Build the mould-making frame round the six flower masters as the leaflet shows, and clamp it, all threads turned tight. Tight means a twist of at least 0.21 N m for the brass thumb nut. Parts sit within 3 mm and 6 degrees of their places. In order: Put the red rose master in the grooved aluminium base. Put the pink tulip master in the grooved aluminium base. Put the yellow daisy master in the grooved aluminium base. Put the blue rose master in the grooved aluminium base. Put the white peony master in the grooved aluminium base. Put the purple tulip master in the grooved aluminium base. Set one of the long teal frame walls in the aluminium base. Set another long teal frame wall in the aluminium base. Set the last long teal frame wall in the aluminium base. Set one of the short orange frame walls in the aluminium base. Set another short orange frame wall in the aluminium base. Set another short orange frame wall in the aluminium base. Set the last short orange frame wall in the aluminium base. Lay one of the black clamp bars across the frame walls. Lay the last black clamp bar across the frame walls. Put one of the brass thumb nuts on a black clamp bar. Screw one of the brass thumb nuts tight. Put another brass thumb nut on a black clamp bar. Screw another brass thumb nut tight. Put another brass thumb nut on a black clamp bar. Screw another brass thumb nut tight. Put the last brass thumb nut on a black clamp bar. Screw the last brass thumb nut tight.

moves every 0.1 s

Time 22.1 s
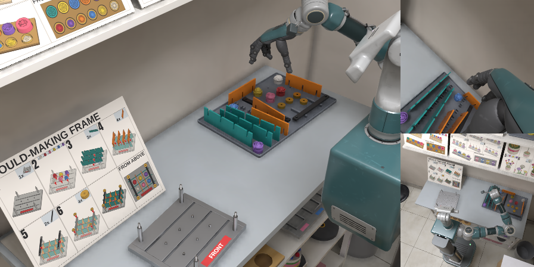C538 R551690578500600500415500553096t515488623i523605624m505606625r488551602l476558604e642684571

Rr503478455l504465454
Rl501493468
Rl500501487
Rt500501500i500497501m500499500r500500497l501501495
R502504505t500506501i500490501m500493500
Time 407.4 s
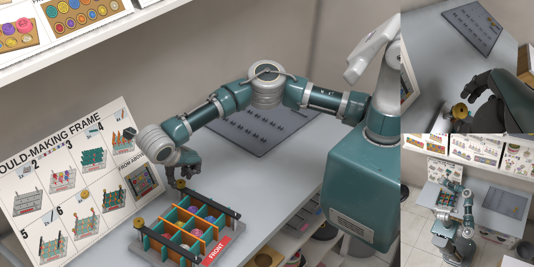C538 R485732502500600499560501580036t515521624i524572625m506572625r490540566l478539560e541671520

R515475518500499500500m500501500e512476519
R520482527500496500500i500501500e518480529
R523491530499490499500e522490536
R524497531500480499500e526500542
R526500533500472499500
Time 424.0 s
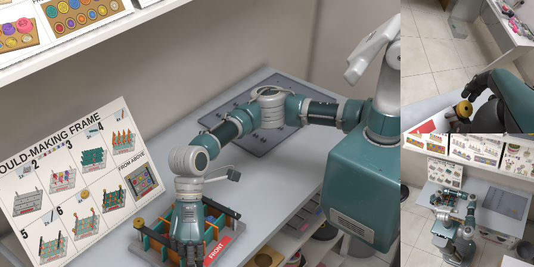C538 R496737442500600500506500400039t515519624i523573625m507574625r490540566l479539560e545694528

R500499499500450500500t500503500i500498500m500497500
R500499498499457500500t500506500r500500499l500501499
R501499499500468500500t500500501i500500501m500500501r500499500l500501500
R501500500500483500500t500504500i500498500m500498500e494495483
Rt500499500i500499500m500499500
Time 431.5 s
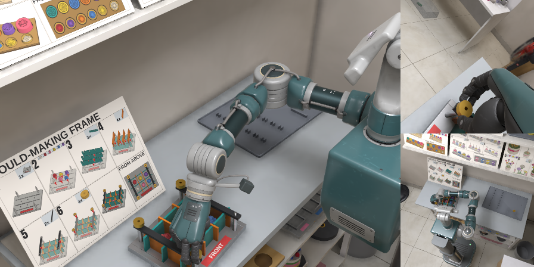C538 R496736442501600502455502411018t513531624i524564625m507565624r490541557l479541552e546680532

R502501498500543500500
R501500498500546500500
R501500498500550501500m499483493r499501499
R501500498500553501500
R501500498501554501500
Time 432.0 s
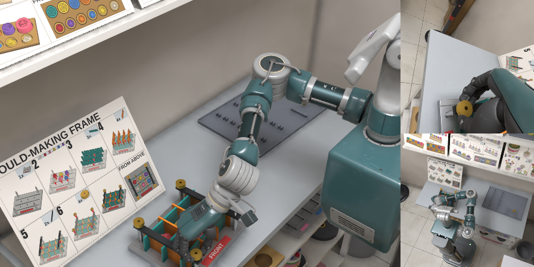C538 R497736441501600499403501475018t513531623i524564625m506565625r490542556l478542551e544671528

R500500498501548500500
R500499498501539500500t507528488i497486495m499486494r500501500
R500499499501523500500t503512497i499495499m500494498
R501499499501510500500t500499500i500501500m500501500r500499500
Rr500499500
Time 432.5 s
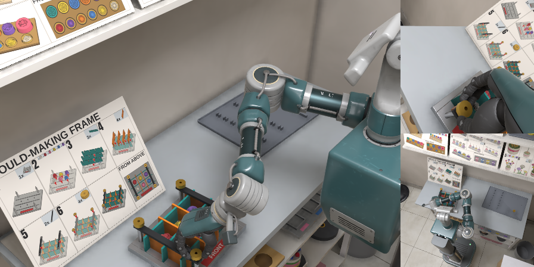C538 R497736441501600500402501521022t513529624i524566625m506567625r490542556l478542551e539673516

R501500499t500499500i500502500m500502500
Rt500499500i500502500m500502500
Rt501497500i500504500m500503500
Ri500502500m500503500
Rt501496500r500500501l500499501
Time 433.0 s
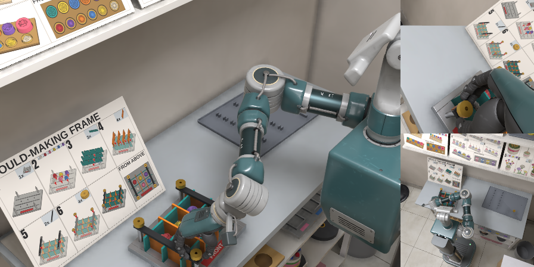C538 R496736441501600500402501521029t513526624i524569625m506570625r490542556l478541551e539673516

Rm500499500r500498503
R501500500500498500500t501496500i500502500m500501500r500499506l501498505
R501499500500488500500t501496500i500504500m500503500l501499504
R501499500500475500500i500504500r500500503
R501499501500462499500r500500502l500500503
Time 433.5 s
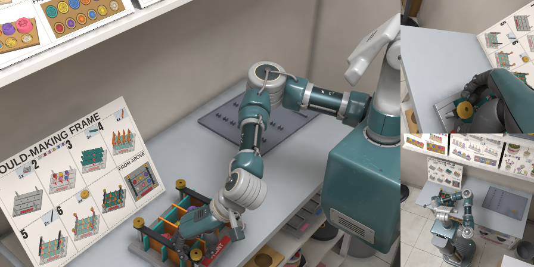C538 R496736441501600501400501498037t515521624i524573625m506573625r490540562l479540556e540673520

R501500501500452499500r500500502l500500503
R501500501499449500500r500500502
R500500501499450500500r500500502l500500502e516564528
R500499500499453500500r500500502
R500502501499454499500e506532507
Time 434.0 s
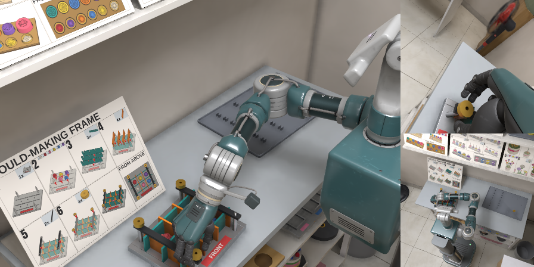C538 R496736442501600501437502423038t515520624i524574625m506574625r490540566l478539559e547689533

R499498500499455500500
R500500499500455500500l501500500
R500500499500453499500
R500500499500450499500e485505470
R500500498499447500500t500501500i500499500m500499500e482497463
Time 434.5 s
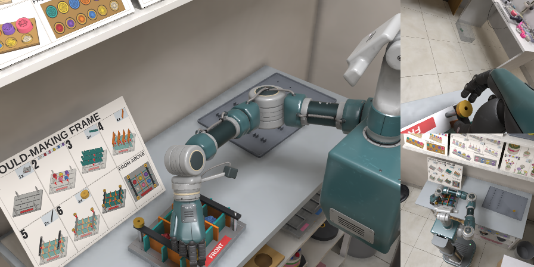C538 R496736442501600502515501401038t515520624i524574625m506573625r490540566l479539559e544693526

R501499498499452500500t501504500i499498500m500498500
R501499499500461500500t500500501i500499500m500499500
R501499500500476500500t501505500i500498500m500498500
Rt501514497i499493499m500493498r500500497l500500498
Rt500499500i500499500m500499500r500499500l500499500
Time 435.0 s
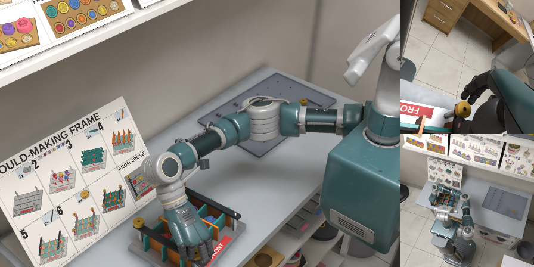C538 R496736442500600500559500419025t515528623i523568625m506568624r490540565l479539558e538692512

R501500500501500500500m500502501r500500501l500500501
Rt500493501
Rt500498500
Rt500502500i500499500m500498500
Rt500508500i500494500m500492500
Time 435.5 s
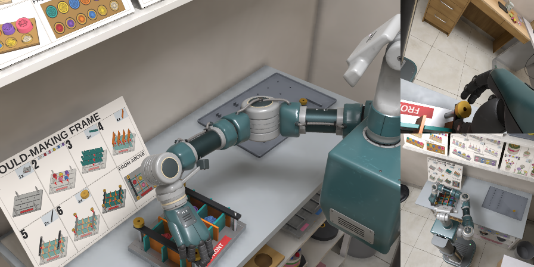C538 R496736441500600501559501419032t515523624i524570625m506570625r490540566l479539560e538692512

Rt500509500i500492500m500492500
Rt501508498i500497499m500496498r500500499l500500499
Rt502520493i499492497m500492496r500500497l500500497
Rt504533486i498485495m499486493
R502499499500501500500t504535484i497482494m499484493r500500497l501500497
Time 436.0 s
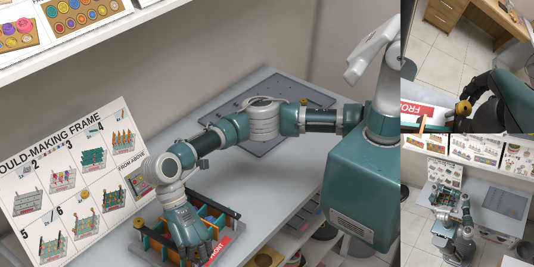C538 R496736442500600501559501419019t515530623i524565625m506564624r490540564l479539557e538692512

R502500499500510501500i497482494m499483493r500500497
R502500499499523501500t505535484i497482494r500500497l501501498e508502524
R502501499499538501500r500500497l500501498
R502501499500548501500r500500497l500500498e516495540
R502501499500550501500l500500498
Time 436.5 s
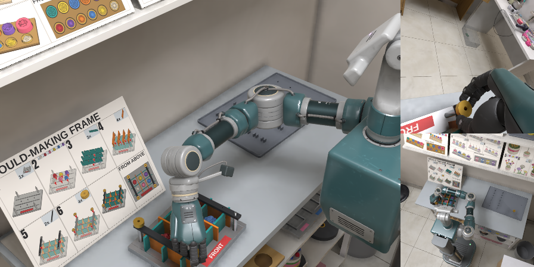C538 R496736442500600502505501400018t515530624i524564625m506563624r490540559l479540554e543691524

R502501499500548501500r500501497l500501498e514477531
R502501499500546500500
R502501499500544500500
R503501498500542501500r500501499l500501499
R503501498500545501500
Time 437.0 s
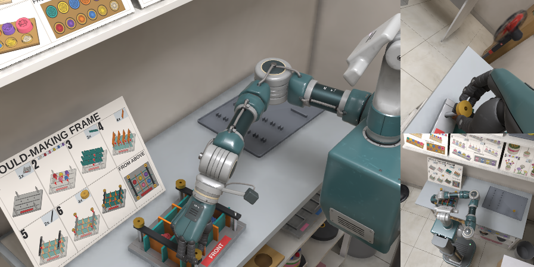C538 R496736442501600501433501426018t514530624i524564625m506564625r490541557l478542551e547678533

R502501498500549501500
R501500497501553501500r499502499
R501500497501554501500
R501500497501549501500
R501500498501541501500t505531487i497484494m500485493
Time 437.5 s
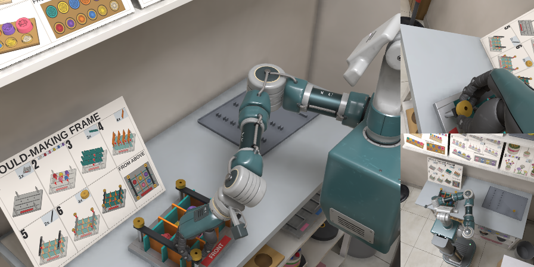C538 R496736441501600500400501505018t514531623i524564625m506564625r490543556l478542551e541676522

R501500498501526500500t502515496i499493498m500493498
R501500498501511500500t500499500i501500500m499500500
Ri500501500m500501500
Rt501499500i500502500m500501500
R501500499500500500500t501498500i499502500m500501500
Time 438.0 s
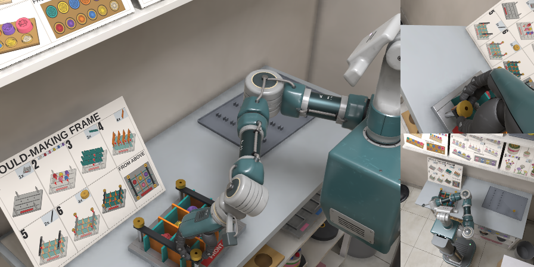C538 R496736441501600501402501521023t513528624i524567625m505567625r490543556l478542551e539676516

Rt501497500i500503500m500503500
Rt501497500i500503500m500503499
Ri500501500
R501499500500491500500t500494500i500505500m501505500r500498503l500500502
R501499500500478500500i500504500r501496504l501498505
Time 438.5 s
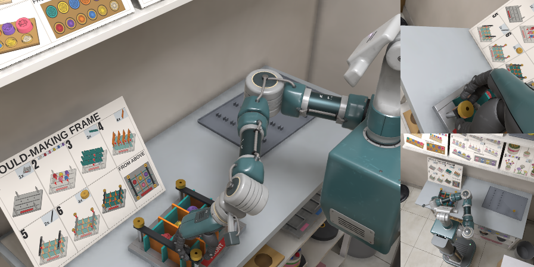C538 R497736441501600500401501512034t514523624i524572625m506572625r490542557l478542552e539677517

R500499501500464500500t501496500r500499505l501497504
R501500501500453499500r500500503l501498504e519563535
R501500501500448499500r500500502l500500503
R501503503500447499500r500500502l500500503e516526525
R500499501499449501500r500500502e508475518
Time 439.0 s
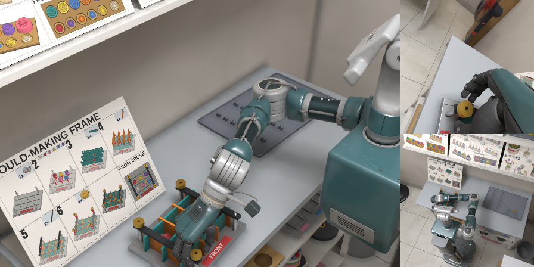C538 R497736442501600502425502434038t515520624i524573625m506574625r490541563l478539558e546691532

R500499499499454500500r500500502
R499498500499457500500r500500502l500500501
R499500499499457499500r500500502
R499500500499456499500r500500502
R500500499500452500500
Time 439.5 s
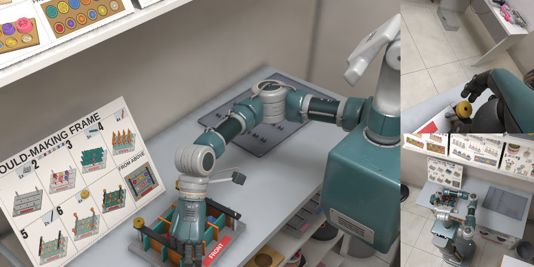C538 R496736442501600501493501400038t515520624i524573625m506574625r490540566l478539560e545691530

R501500499500448500500e483500465
R501500498500451500500t500501500e482490462
R500499499500459500500t500509499i499496500m500496499r500500499l501500499
R501500500500473500500t500502500i500498500m500498500r500499500l501500500
R501500500500488500500t500507499i499497499m500496499r500500499
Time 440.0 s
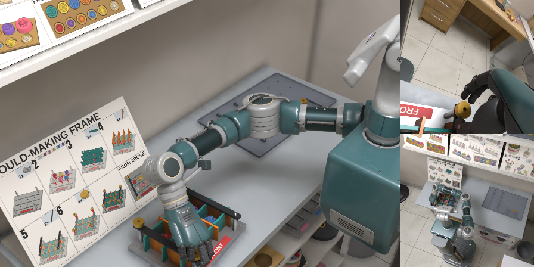C538 R496736441500600500558500419031t515525623i524571625m506571625r490540566l479539559e538691514

Rt501515497i499492499m500492498r500500497l500500498
R501499500t500497501i500501501m500500501r500500501l500500501
Rl500500501
Rt500494501i501503500m500498501r500500502
Rt500498500
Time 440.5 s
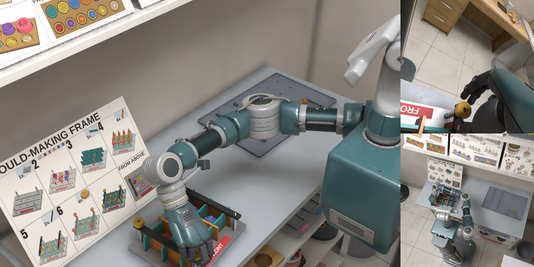C538 R496736441500600500559500419031t515523624i524570625m506568625r490540566l479539560e538691513

Ri500499500m500495500
Ri500501500m500496500
Rm500495500
Rt500507499i499497500m500497499r500500499
Rt502522495i499489498m500491496r500500497l500500498
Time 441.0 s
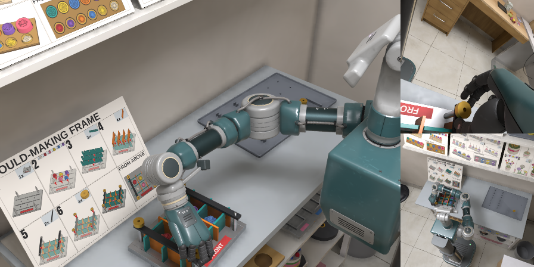C538 R496736441500600500558500419025t515526624i523569625m506563625r490540566l479539560e538691513

Rt503534487i498482495m499485492
Rt502525492i499489497m499488494r500500497l501500497
Ri499490497m499485494r500500497
R502500499500507500500m500486494r500500497l501501498
R502500500501520500500r500500497l500500498
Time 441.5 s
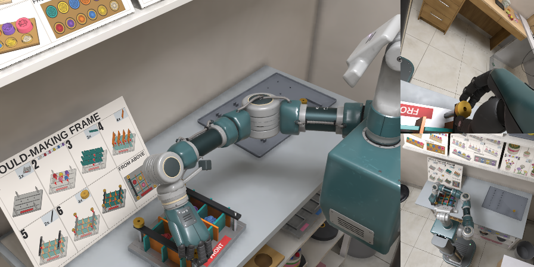C538 R496736441500600501553500415019t515528624i524564624m506561625r490540561l479540556e538691514

R502500501501535500500t502525491r500500497l500500498e511496532
R502500501500546500500t503528489i498489497m500485493l500500498
R502500501500550501500t504532487i498487496m499483492r500501498l500501498
R502500501499548501500t505535484i498486495m499481491r500501498l500501498e514479531
R503500500499545501500i497485495l500501498
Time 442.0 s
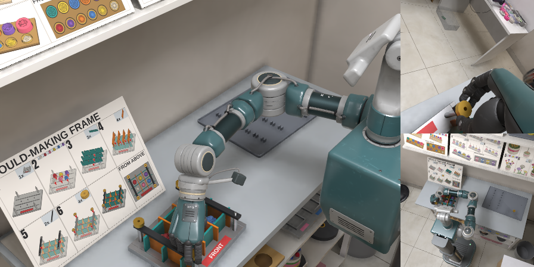C538 R496736442501600501477501403018t515530623i524564624m506562625r491541557l479541552e545685530

R503500499500542500500r499501499
R503500499500541500500t505534485l500501499
R503501498500543500500
R503500498500547501500i498484494r500502499
R503500498501551501500
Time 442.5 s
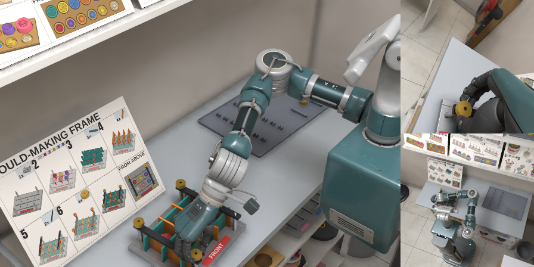C538 R496736442501600500415501447018t515530623i523564625m506562625r490542556l478542551e546670531

R502500498500554501500
R502500497500552501500t505533485i498485494
R502499497500544501500
R502499497501532500500t503521493i499491497m499488495
R502499497501517500500t501504499i500498500m500498499
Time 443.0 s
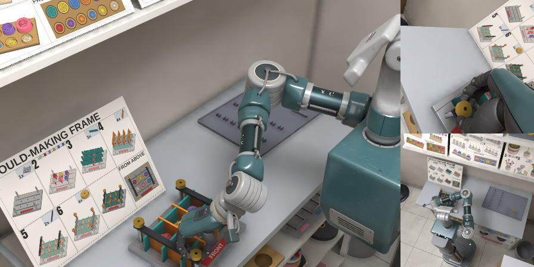C538 R496736441501600500402501519019t514529623i524564625m506563626r490543556l478542551e540671517

Rt500499500i500501500m500501500
Rt501498500i499501500
Rt501498500i499502500m500501500
Rt501498500i500502500m500501499
R501500499t500496500i500505500m500505499r500499502l500499502
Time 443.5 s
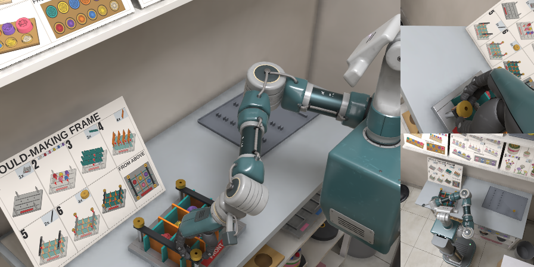C538 R497736441501600500402501521026t515526624i523568625m506567626r490543556l478542551e539671515

Rm501505499r500499504l501498503
R501500500500495500500t500495500i500506500m501507499r500499503l501497504
R501499500500483500500t501495501m500505500r500499506l500499504
R501499501500470500500i500502501m500502501l500500503
R500499501500457500500r500499505l500500503
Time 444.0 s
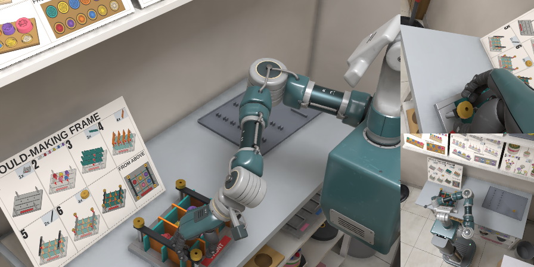C538 R497736441501600500400501491040t515519624i523575626m506574626r490541564l478539557e541671521

R501500501500450499500i500499500m500499500r500500502
R501500501499449499500r500500502l500500502
R500499500499451500500r500500501
R499499500499454500500l501500501
R499499500499456500500
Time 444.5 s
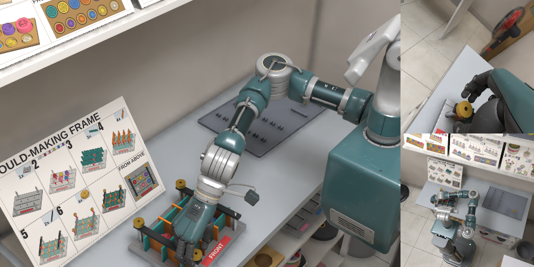C538 R496736441501600501442502418039t515519624i523573625m506574625r490540566l479539559e546674532

R500500499499455499500e500567498
R500500499499454499500
R501502500500452499500e490533476
R500500499500449500500e484500468
R501500498500448500500t500501500
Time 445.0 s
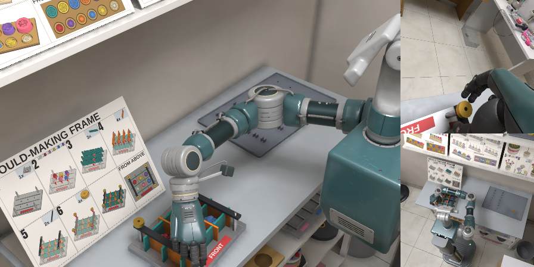C538 R496736442501600501523501403039t515519625i523573625m506574625r490540566l479539559e543692525

R500499499500455500500t500508499i500497500m500497499r500500499l500500499
R501499499500467500500t500503500i500498500m500498500r500499500l500500501
R501500500500482500500t500508498i500496499m500496499r500500499l500500499
Rt500498500i501500500m500500501r500500501l500500501
Ri500501500
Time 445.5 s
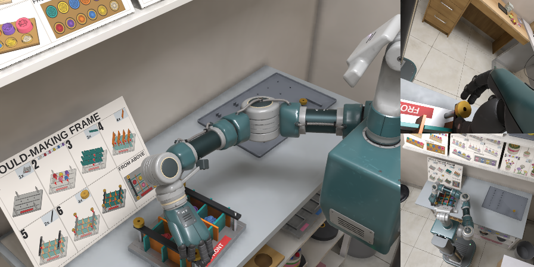C538 R496736441501600500559500419031t515525624i524571625m506571625r490540566l479539560e538692512

hold
Rt500502501i500497501m500496500
Rt500509500i500491500m500490499
Rt500507500i500493500m500494500
Rt501512497i499494498m500494498r500500498l500500498
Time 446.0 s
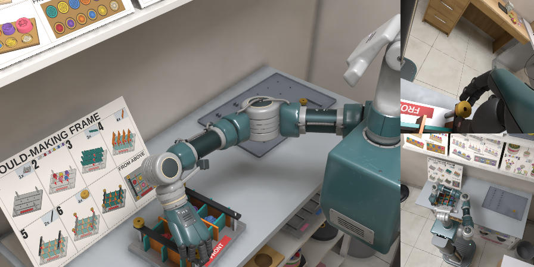C538 R496736441500600501559500419023t515527625i524565626m506565626r490540567l479539560e538692512

Rt502525491i498490496m499489495r500500497
Rt504537483i498483493m499483491r500500497l501500497
R501499499500504500500m499483492r500500497
R502500499501516500500t505535484i498482494m499482492r500500497l501501497e504499514
R502500499501529500500r500500497
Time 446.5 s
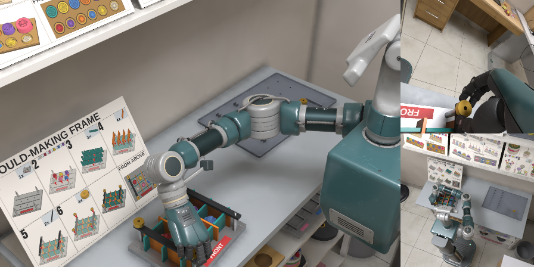C538 R496736442501600502547501412018t515530624i525564625m505563624r490540562l479540556e539692514

R502500500500542501500t505535484r500500497l500500498e514497538
R503500500500550501500m501485493r500500497l500500498
R503500500500551501500e516482537
R503500499499548501500r500501498l500501498
R503500499499545501500
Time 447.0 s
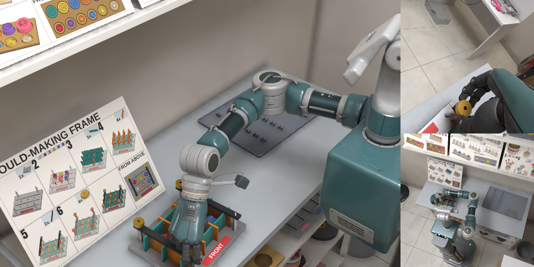C538 R496736442501600501466501406018t514530624i525564625m505562624r491541558l479540553e546685531

R503500498500543500500
R503501498500543500500t506533485r499501499l500501499
R503500498500547501500
R503500497500551501500
R502500497500554501500r500501499
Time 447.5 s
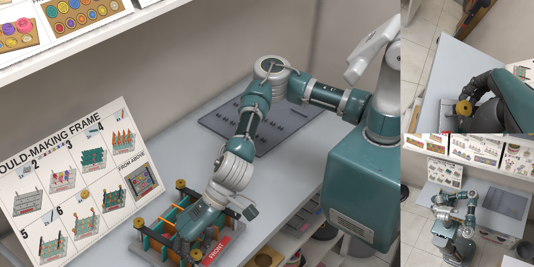C538 R496736442502600500408502461018t514531624i525564625m505563624r490542557l478542552e545674530

R502500497500553501500
R501499497501546501500
R501499497501535501500t504524491i497487496m500489496
R501499497501520500500t501507498i499496499m500497499
R501499498500507500500t500499500i500501500m500500499
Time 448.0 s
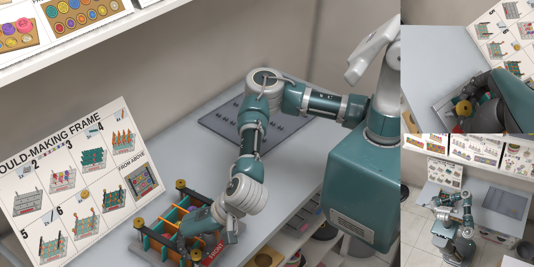C538 R497736441501600500402501521020t513530624i526565625m505564625r490542556l478542551e539676517

Rt501499500i500501500m500500499
Rt501499500i500502500m500501500
Rt501498500i500502500m500501500
Rt501495500i500504500m501504500r500499502l500499501
Ri499504500m501505500r500499504
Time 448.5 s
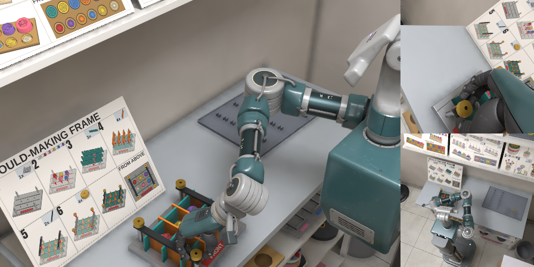C538 R497736441501600500402501521029t514525624i526570625m505568625r490541557l478541552e539676517

Rt501497500i498501500m502505500l501498505
Rm501501500r500499506l500500504
R500500500500497500500t501496500i499503500m500503500l500499503
R500499500500486500500m500502500r500499504l500500502
R501499500500473500500r500500502
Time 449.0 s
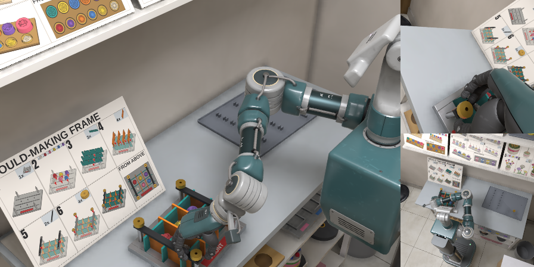C538 R496736441501600500400501508038t515521624i524573625m506573625r490540565l478540557e539676518

R501499501500459500500r500500502l501500502
R502500501500451499500e520564537
R501500501500449500500
R501503502499451499500l500500501e514526521
R500499500499453500500
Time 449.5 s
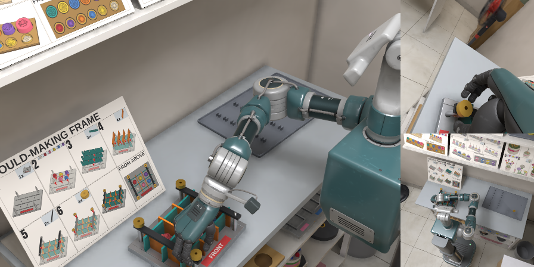C538 R497736442502600501428502431038t515520624i524574625m506574625r490540566l479540559e547690533

R500500499499455500500e502496504
R499500499499455500500
R499499500500454499500
R500500499500453499500e489513477
R501500498500450499500e485502470
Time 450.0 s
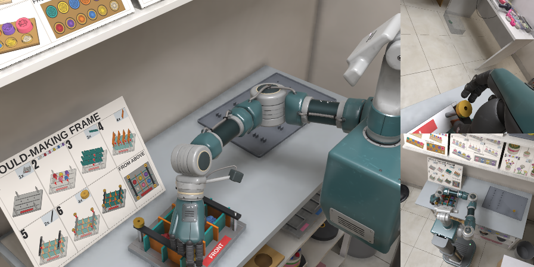C538 R496736442501600502500502400039t515520624i524574625m506574625r490540566l479540559e545693528

R501500498499448500500t500502500i500498500m500498500
R500499499499454500500t500503500e483496461
R501500499500464500500t501513498i499494499m500494499r500500498l500500498
R501499500501479500500t500501500i500499500m500499500r500501500l500499500
Rt500508499i500495499m500495499r500500498l500500499
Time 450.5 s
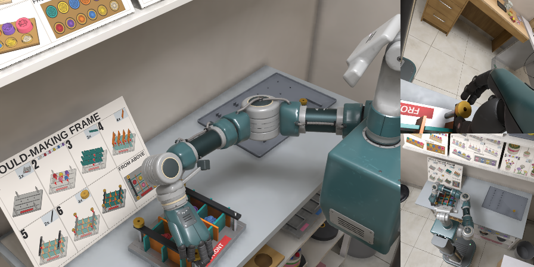C538 R496736441501600501558500419029t516526623i523570625m506570625r490540565l478539559e538692513

Rt499495502i501502501m500502501r500500501l500500501
R501500500500500500500t499496501
Rt500494501
Rt500498500i500501500
Rt500504500i500496500m500497500
Rt500511500i500494500m500491500
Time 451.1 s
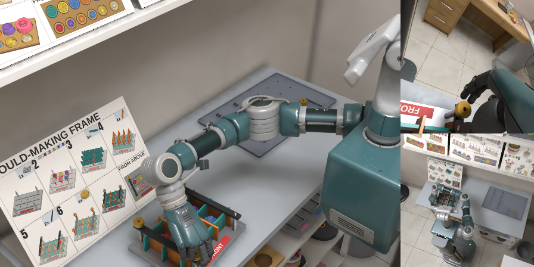C538 R496736441501600501559500419033t515523625i524570626m506570626r490540566l478539559e538692512

Rt500509500i500494500m500492500
Rt500502500i500493500m500494500
Rt500503499i500498499m500498499
Rt502517494i498492497m500492496r500500498l501500499
Rt503531488i497487495m499486493r500500497l501500497
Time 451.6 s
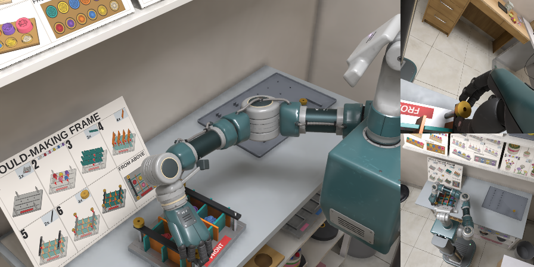C538 R496736441501600501559500419021t515528625i524564625m506564625r490540566l478539559e538692512

Rt505539482i497482493m499482491r500500497
R502499500500502500500i497481493m499482491r500500497l501500497
R502500499500513501500t504531488i498485495m499485494r500500497
R502501500500526501500t503527490i498487496m499487495r500500497l500501498
R502501500500540501500r500500497l500500498e514500537
